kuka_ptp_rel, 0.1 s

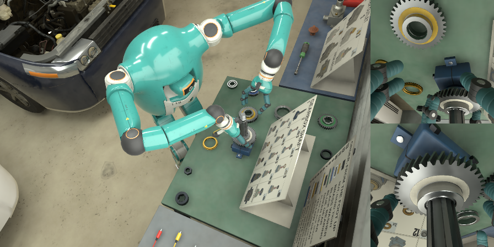R joints 112 43 -84 104 86 -54 -73, 478 84 891, 14 44 -89, -94 33 2, 101, tips 0 -51 151, 12 67 147, -12 69 147. L joints 77 94 -55 128 -69 61 61, 393 206 906, 1 -45 -89, 98 18 -8, 66, tips 0 42 145, 12 -41 147, -12 -41 147. Torso joints 415. Base. Camera 983 -317 1907, -57 19 -80, 54 82 -19

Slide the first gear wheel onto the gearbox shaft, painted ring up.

R: PTP_REL {A1 0.05, A2 2.52, A3 0.49, A4 1.98, A5 0.42, A6 -0.47, A7 0.28}
R: GRIP(110.4)
R: SET_thumb({thumb_x 0.0, thumb_y -6.8, thumb_z -1.4})
R: SET_index({index_x 0.0, index_y 2.0, index_z -0.5})
R: SET_middle({middle_x 0.0, middle_y 1.3, middle_z -0.1})
L: PTP_REL {A1 1.15, A2 -1.95, A3 0.10, A4 2.10, A5 -2.15, A6 0.20, A7 4.74}
L: GRIP(70.3)
